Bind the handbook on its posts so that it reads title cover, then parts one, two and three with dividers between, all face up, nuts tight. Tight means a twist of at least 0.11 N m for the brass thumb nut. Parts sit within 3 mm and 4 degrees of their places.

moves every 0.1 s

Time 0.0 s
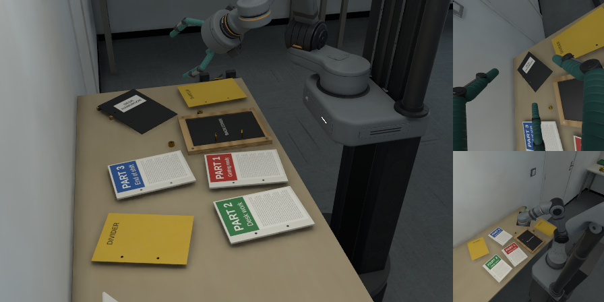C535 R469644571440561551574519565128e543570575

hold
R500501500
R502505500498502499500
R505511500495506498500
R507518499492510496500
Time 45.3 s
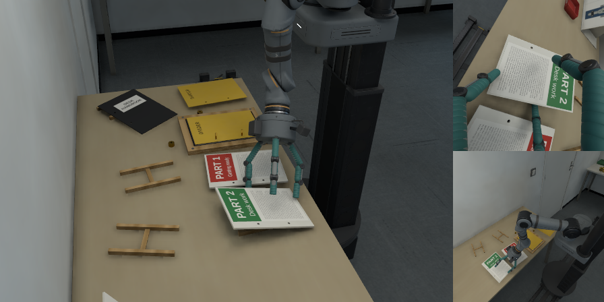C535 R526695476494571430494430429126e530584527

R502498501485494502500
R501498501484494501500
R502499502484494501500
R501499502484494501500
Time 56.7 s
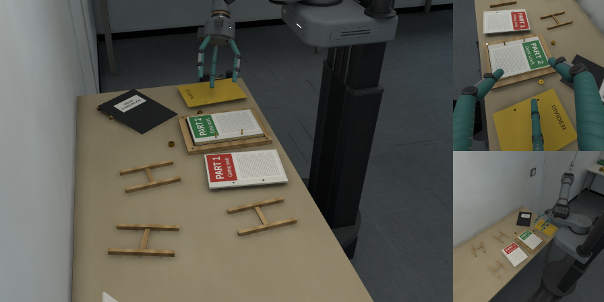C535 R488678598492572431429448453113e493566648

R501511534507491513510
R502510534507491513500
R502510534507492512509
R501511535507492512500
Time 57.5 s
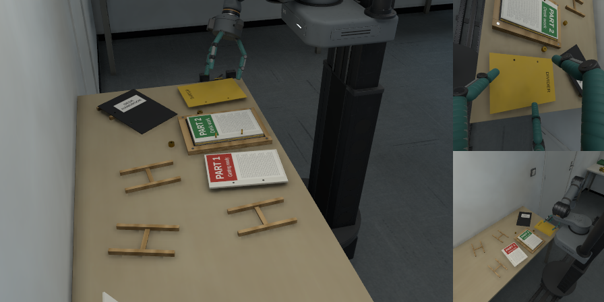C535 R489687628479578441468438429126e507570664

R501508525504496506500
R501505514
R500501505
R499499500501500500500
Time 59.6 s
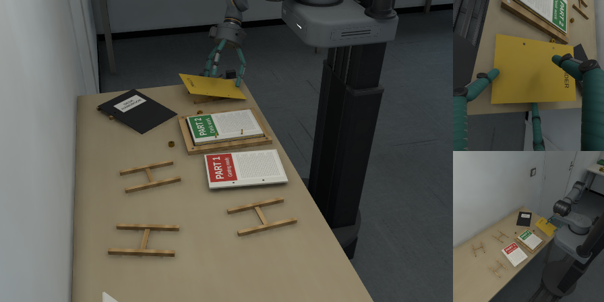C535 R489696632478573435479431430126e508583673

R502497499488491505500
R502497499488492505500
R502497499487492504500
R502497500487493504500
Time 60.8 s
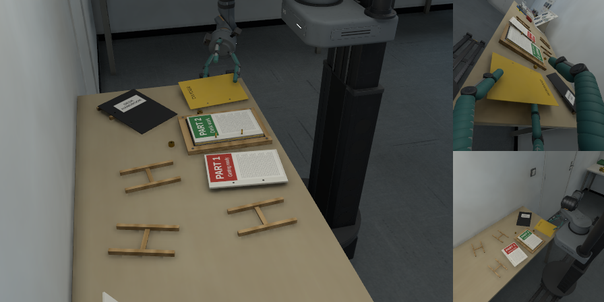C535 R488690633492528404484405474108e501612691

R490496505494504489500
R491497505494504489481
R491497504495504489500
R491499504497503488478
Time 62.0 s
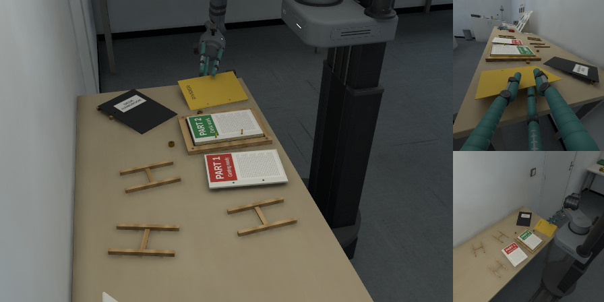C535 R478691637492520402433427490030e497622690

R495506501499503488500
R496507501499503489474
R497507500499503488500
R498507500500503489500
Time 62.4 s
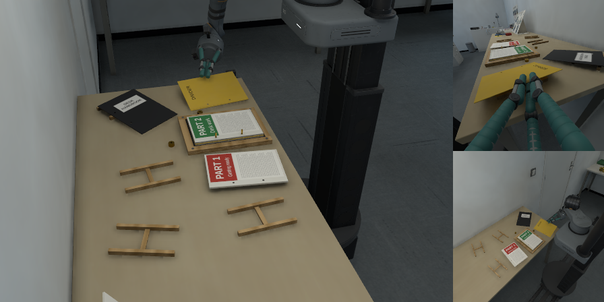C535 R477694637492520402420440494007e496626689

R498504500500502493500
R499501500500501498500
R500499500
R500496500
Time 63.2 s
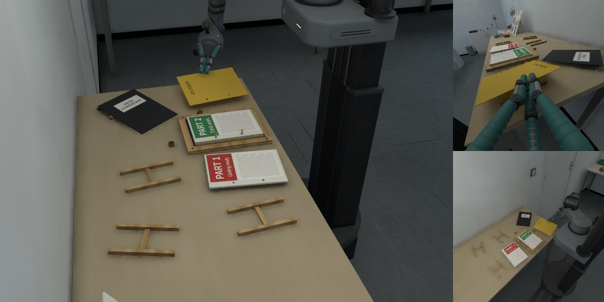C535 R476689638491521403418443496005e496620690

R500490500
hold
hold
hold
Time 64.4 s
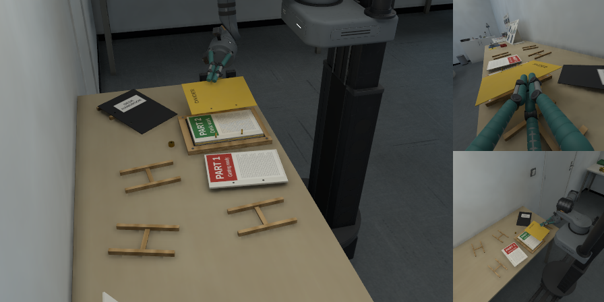C535 R485682602481516403418444507005e497610679

R512506451498503499500
R511507455499503499500
R508508464
R506508472500501500500
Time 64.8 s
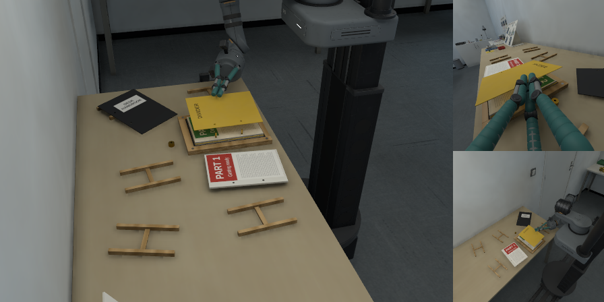C535 R490685584478514404417445511005e499617671

R503506485
R501502496
hold
hold
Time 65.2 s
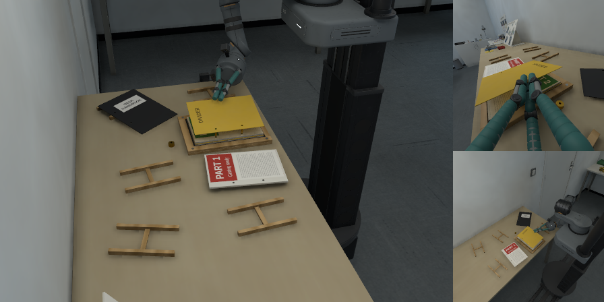C535 R490686581477515404418445511005e499619669

hold
R499504499
R499507499500499499500
R499508499
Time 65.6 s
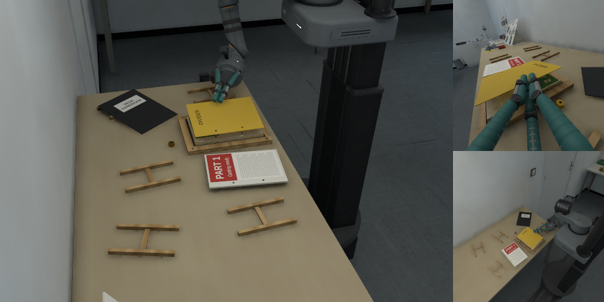C535 R490688581479515403417445510005e498620668

R499506500500500500500
R500504501
R500502502
R499501500
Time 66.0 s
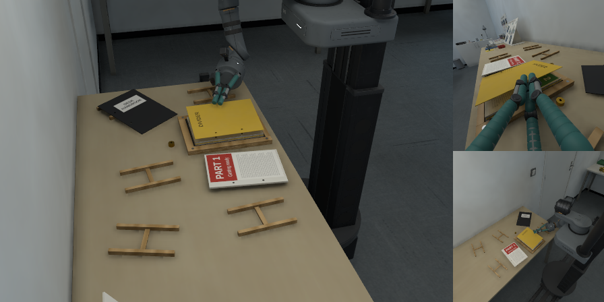C535 R490690581478514403417445511005e498622668

R498501499
R500501498
R501501499
R502501500
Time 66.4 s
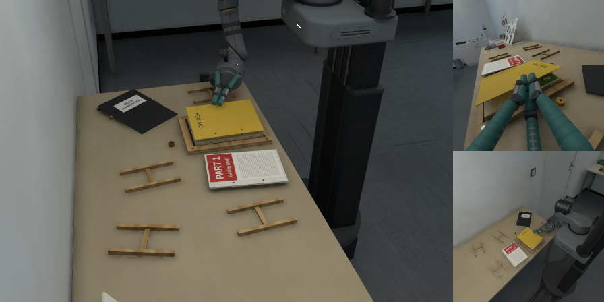C535 R490690581478515404417445511005e498622667

R502501501
R501503501
R499504500
hold
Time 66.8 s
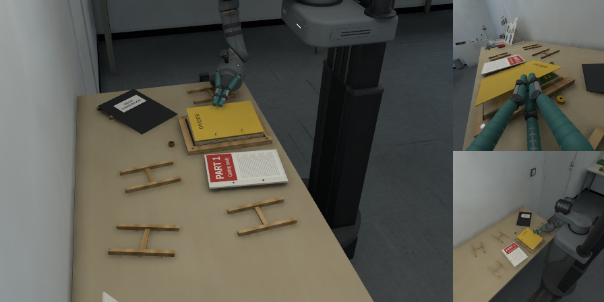C535 R490691581478514403417445511005e498624667

hold
hold
R500502500
R500503500500500500513
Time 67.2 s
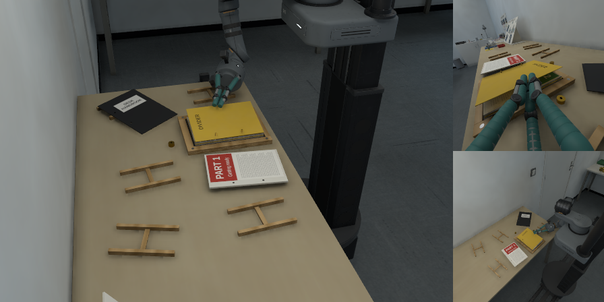C535 R490692581478515403417445510005e498624667

R500499501
R500495501501500500525
R500495501504500499500
R499495501507500498525
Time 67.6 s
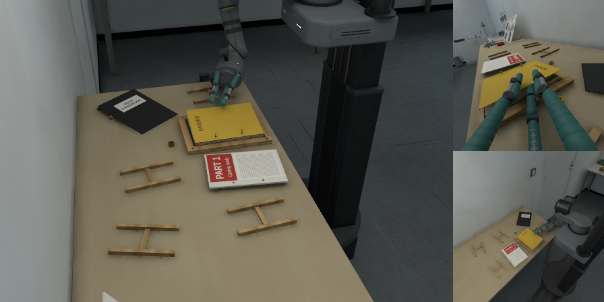C535 R490690581478519404417446508031e498621667

R499494502509500498500
R498494504511500498519
R497494506512500497500
R495493507512500497521
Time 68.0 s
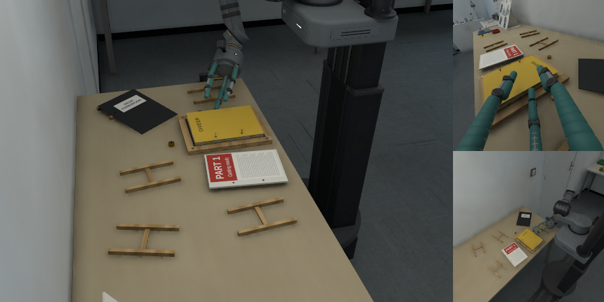C535 R489687583479536409414448499056e496606666

R495488507513500497500
R495482506514500497521
R496478502514499497500
R496475497513499497520
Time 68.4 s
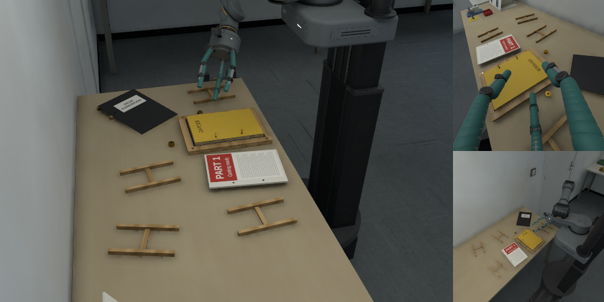C535 R486679585482556419412454488082e494583656

R497478493512500497500
R498483491510500497500
R499491493505500499500
hold
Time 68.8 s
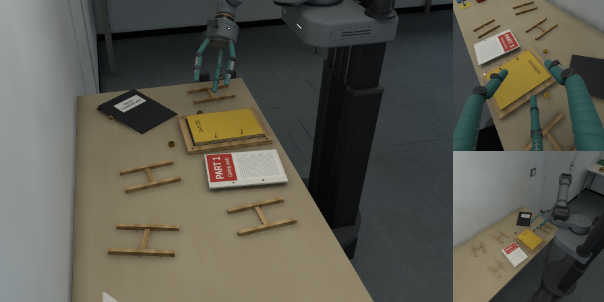C535 R486673582483567427411458482094e493565642

hold
hold
hold
R500500497501499500500
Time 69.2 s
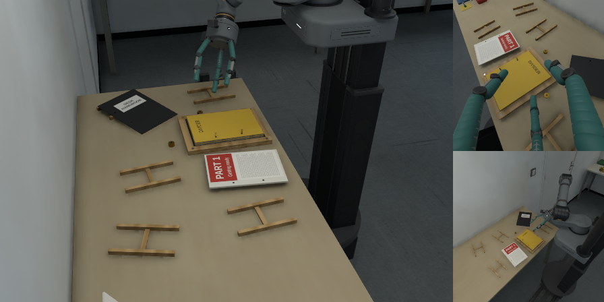C535 R486673583483566427411458483094e493565642

R498501492502498501500
R497503484503496503500
R497504476505494504500
R499505468507491506500e494494455
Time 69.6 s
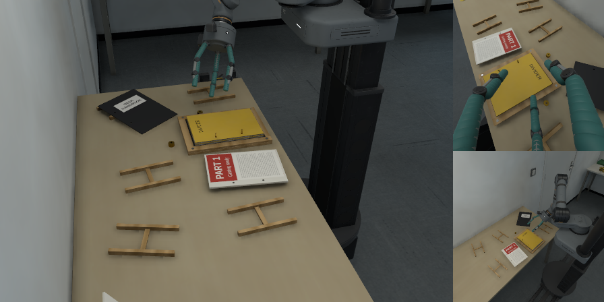C535 R484674574486570430415455473094e491564632

R501506461508489508500e493494448
R505506455509488509500e498493439
R511507451510487510500e506491431
R517507449511486511500e515492428
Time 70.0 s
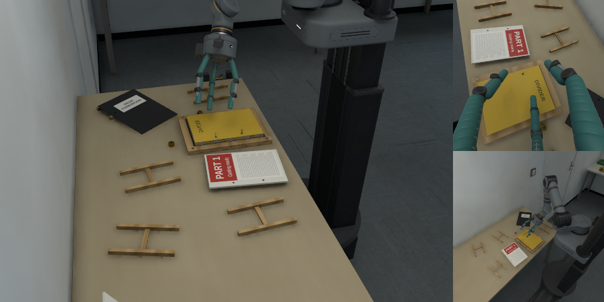C535 R488678554489578438429450451094e490561606

R523505449511485511500e522491426
R528504452511484511500e530491429
R532503456510484511500e537492435
R534502461509485511500e540492442
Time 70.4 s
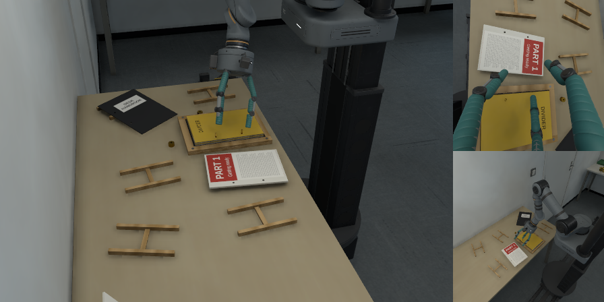C535 R501679533489585448452450428094e503558575

R535501468508487510500e542494452
R533500475507488509500e539494460
R528500481505490507500
R521500486504493505500
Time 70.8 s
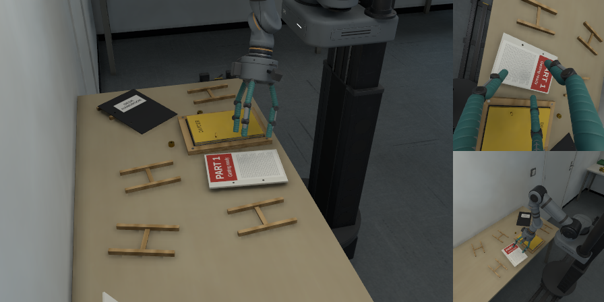C535 R514680523487588454472452417094e519556557

R513500492503496503500
R506500497501498501500
hold
hold
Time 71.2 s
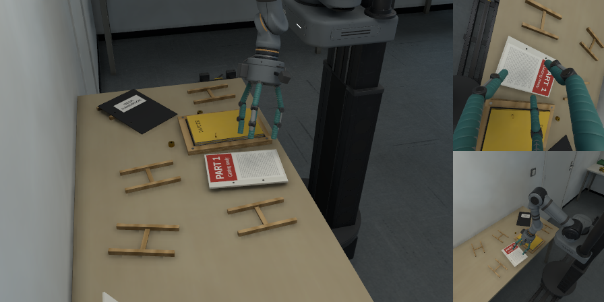C535 R517679521487588455475453415094e524555554

R500500500
hold
hold
R500506500500500500511
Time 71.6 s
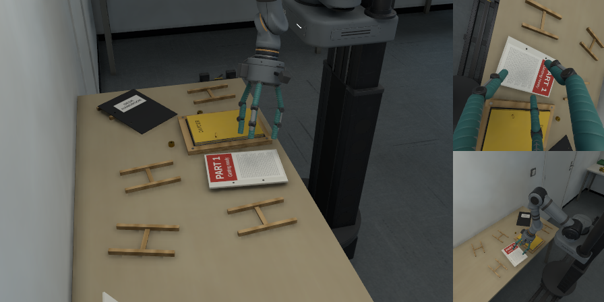C535 R517680521487588455475453415094e524555554

R500513500500500500521
R499515499
R499514500500500501525
R500514500e502514501
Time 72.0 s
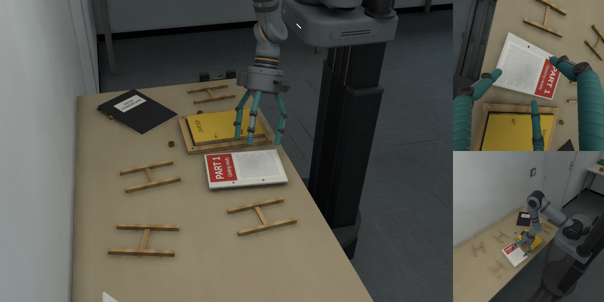C535 R516686521486588455475453415121e521561552

R501514500e502514501
R500508500
hold
hold
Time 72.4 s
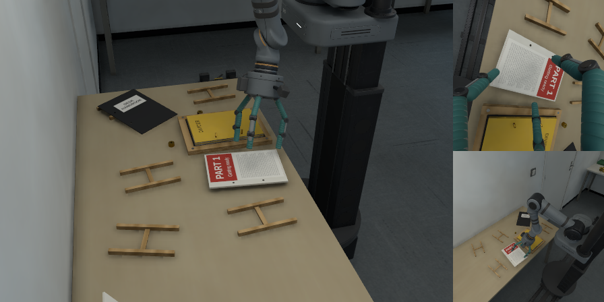C535 R516689521486588455475453415125e522565552

hold
R501500500
hold
hold
hold
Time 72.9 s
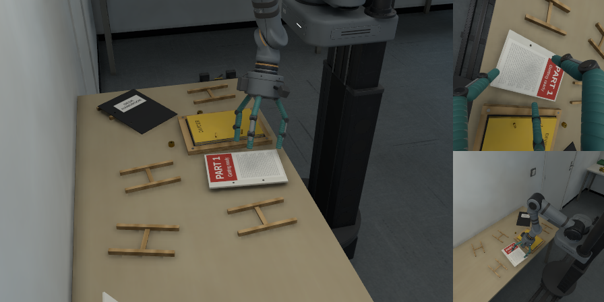C535 R517689521486588455475453415125e522565552

R500509501500500499500
R499517501
R499517500499501500500
R499512501498501500500
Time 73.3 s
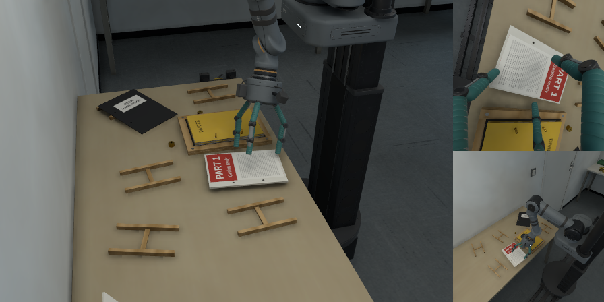C535 R516695521487588455474453416125e520571552

R500508502498501500500
R500506501498501500500
hold
R499502500499500501500
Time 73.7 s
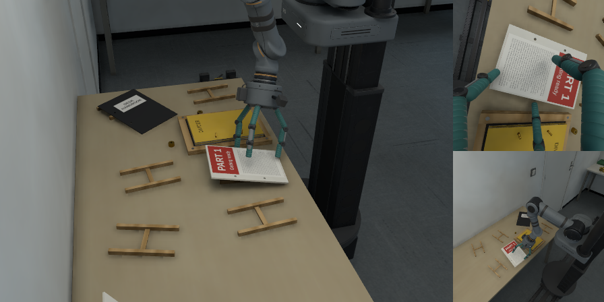C535 R517697522487587452473451417126e518575553

hold
hold
hold
R501499497496495504500
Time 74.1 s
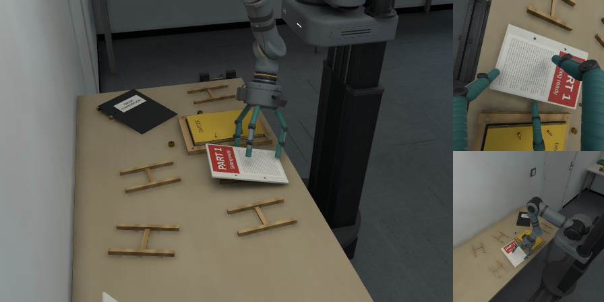C535 R516698522487587452473450418126e518575554

R503497495491489507500
R503496496489488507500
R503496497488489507500e484522525
R503496498486491507500
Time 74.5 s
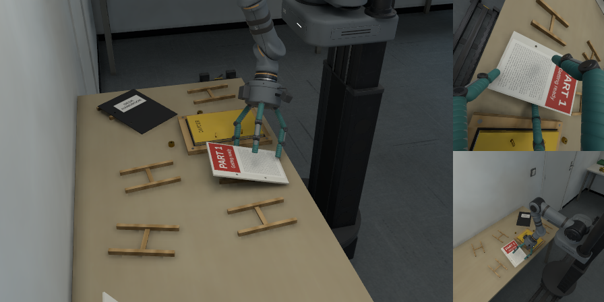C535 R518696520488577437491436423125e513581562

R502496499484492506500
R502496501483493505500
R502497503483494503500
R501497503483494502500
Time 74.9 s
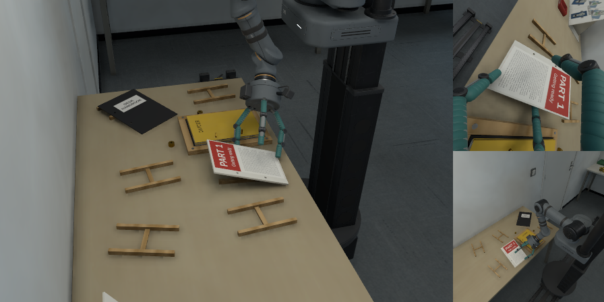C535 R520694521491559420503420441125e507594579

R500497503483495502500
R501498504483495502500e499535535
R501498504484496501500
R498494502491500495500
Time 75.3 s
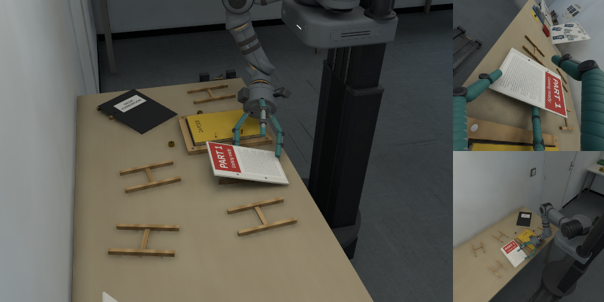C535 R520693522497537407507407463125e505609594

R495490499497504489485
R493489499500505487500
R491491500501505488473
R490493501501505488500
